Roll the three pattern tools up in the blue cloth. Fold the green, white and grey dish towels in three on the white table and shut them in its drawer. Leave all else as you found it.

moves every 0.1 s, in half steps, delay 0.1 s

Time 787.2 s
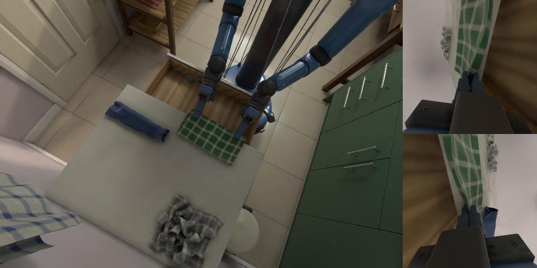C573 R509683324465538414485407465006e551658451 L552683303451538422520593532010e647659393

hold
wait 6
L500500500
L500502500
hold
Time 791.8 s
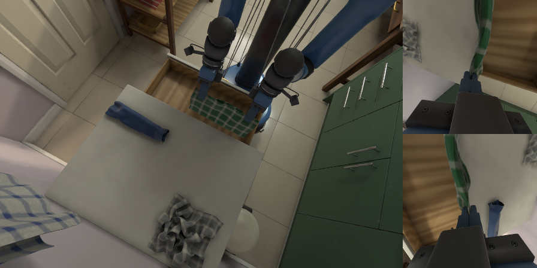C573 R512654333484591461467458416006e537655413 L554654312477590464547543577004e615652372

B499454497
B499449497
B499446497
B499446497
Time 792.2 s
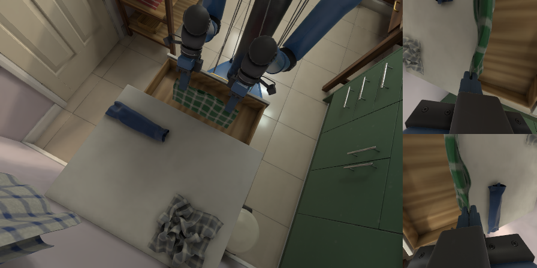C573 R493654344484591461465458416006e520655423 L535654322477590464548543576004e597652381

B499449497
B499454497
B499461497
B499470498
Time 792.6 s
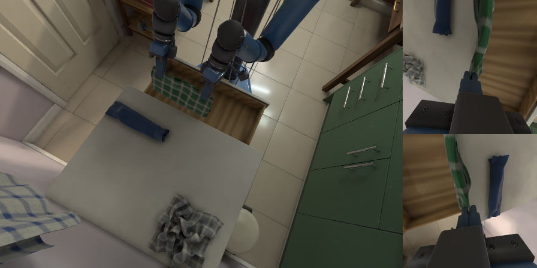C573 R471654355484591461465458416006e499655434 L513654333477590464549543576004e576652391

B500481499
hold
hold
hold
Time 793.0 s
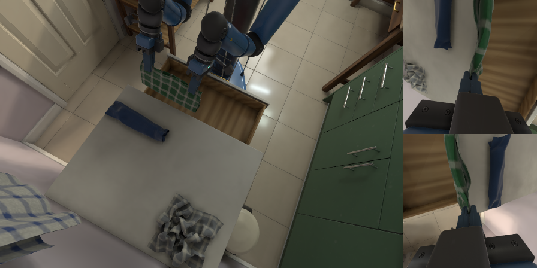C573 R462654360484591461464458417006e490655439 L504654338477590464550543575004e567652396

hold
hold
hold
B500500500
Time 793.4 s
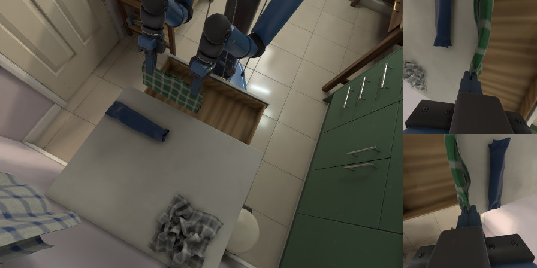C573 R464654360483591461464458416006e491655439 L505654337476590464549543576004e568652395

hold
hold
hold
hold
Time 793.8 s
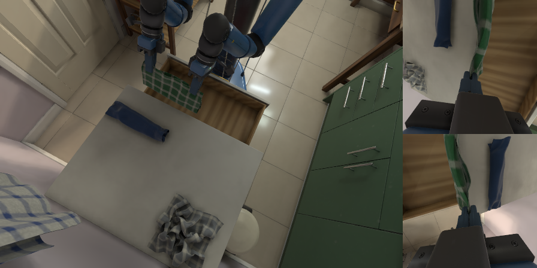C573 R464654360483591461464458417006e491655439 L505654337477590464549543576004e568652395

R498514496 L499512498
R500528491500498500500 L501528493
R502544486 L504546487500498500500
R503556483500498500500 L503556485502496499500
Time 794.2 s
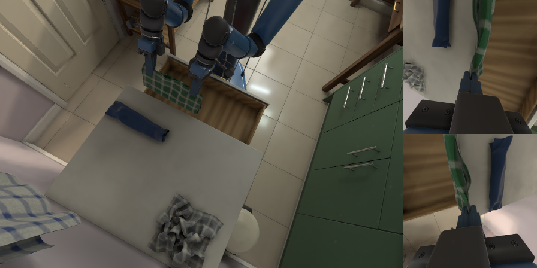C573 R463657359484591461465458416006e492655440 L505657337477590464549543576004e569653396

R502560486497498499500 L503560489
R500558491497498499500 L501558493
R501556497 L502556499
R502552504 L504552503
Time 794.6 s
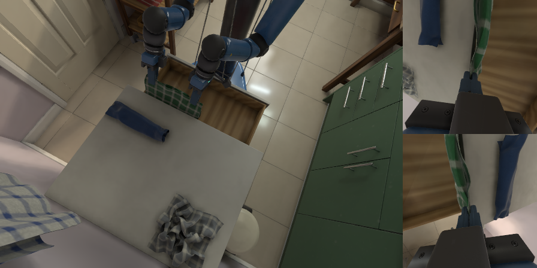C573 R464670355485591461466458416006e493656445 L506670334478591464548542577004e574655399

R505548511500500500500 L506548508
R508542516502500499500 L507542514502500499500
R511538521504500498500 L512538523
R514534527504500498500 L515534528504500498500
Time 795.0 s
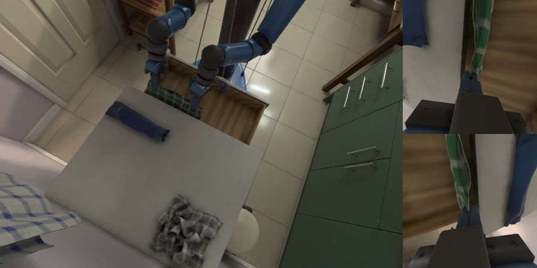C573 R464680357485591461466458416006e495658451 L507680335478591464548542577004e579656402

R519534533504500500500 L517534534505500497500
R519536537506500499500 L519536537506500495500
R520536539507500496500 L519536537506500495500
R520534539507500496500 L519536537507500496500
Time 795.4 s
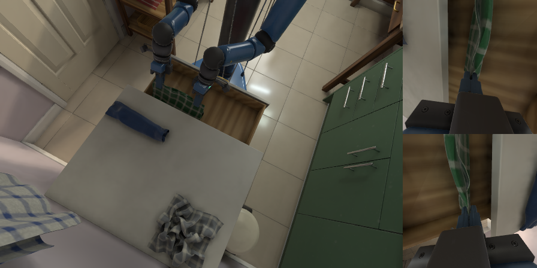C573 R468688363486592464466461414006e498659459 L510688342480592467549538578004e584658407

R519534537507500496500 L520536539507500496500
R519536537507500496500 L520534539507500496500
R520536539507500496500 L520534539507500496500
R519534537508500498500 L519534537505500497500
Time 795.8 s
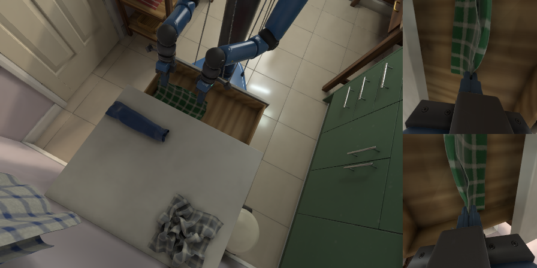C573 R473697373488595470464468412006e500659466 L515697351483595473550532580004e589659412

R516528530506500499500 L516528530505500497500
R511520521504500498500 L511520521
R505510511 L504510512502500499500
hold
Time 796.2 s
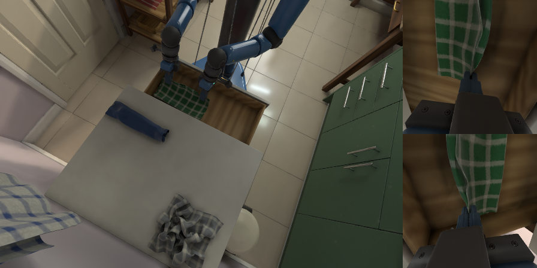C573 R476704380490596474464472411006e501658472 L519704358485596476551528581004e594659415

hold
hold
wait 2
R499500498 L499500498
hold
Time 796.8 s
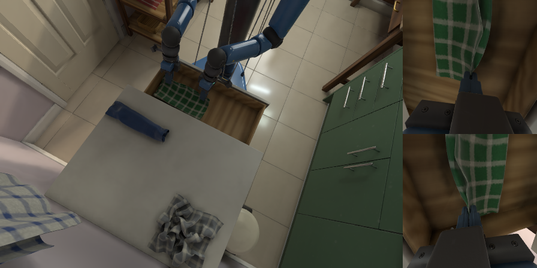C573 R476704380490596474464472411006e501658472 L519704359485596476551528581004e594659415

hold
hold
R501500502 L503500501502500499500
R503502505502500499500 L505504504
R505506509504500498500 L504506507501500497500
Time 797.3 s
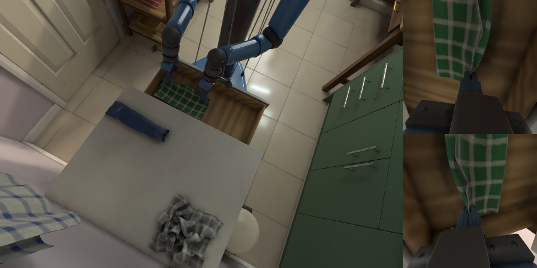C573 R476704380490596474464472411006e501658472 L519704358486596477551527582004e594659415

R505508509504500498500 L504506507503500496500
R505506509504500500500 L504506507504500498500
R505506511 L505506506504500498500
R507506510504500498500 L505506506504500498500
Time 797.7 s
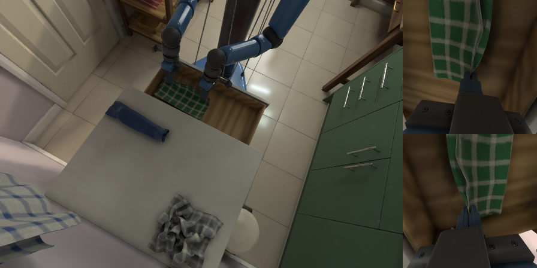C573 R477706382491597477464475410006e501658472 L519706360487597478551525582004e594659415

R506506508 L505506506504500498500
R504506507504500498500 L506508508504500498500
R505508509 L504506507
R506506508502500499500 L504506507504500498500
